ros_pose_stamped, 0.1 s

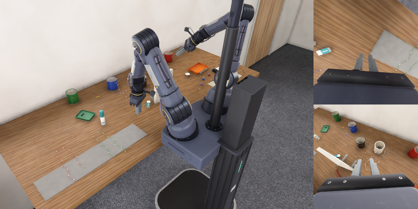R 479 -277 259, 58 41 -71, 58 -82 0, 23. L 356 186 95, -1 0 -100, -38 93 0, 16. Base. Camera -525 914 1011, 56 -56 -61, -70 -71 1
right_pose: {position: {x: 0.4790, y: -0.2770, z: 0.2595}, orientation: {x: -0.880, y: -0.280, z: -0.366, w: 0.117}}
right_gripper: {position: 0.0230}
left_pose: {position: {x: 0.3560, y: 0.1858, z: 0.0945}, orientation: {x: 0.191, y: -0.982, z: 0.000, w: 0.004}}
left_gripper: {position: 0.0157}
base: {forward: 0.0000, left: 0.0000, turn_left: 0.000}

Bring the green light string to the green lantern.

right_pose: {position: {x: 0.4794, y: -0.2771, z: 0.2593}, orientation: {x: -0.880, y: -0.280, z: -0.366, w: 0.116}}
left_pose: {position: {x: 0.3563, y: 0.1856, z: 0.0945}, orientation: {x: 0.191, y: -0.982, z: 0.001, w: 0.004}}
base: {forward: -0.0156, left: 0.0549, turn_left: 0.000}
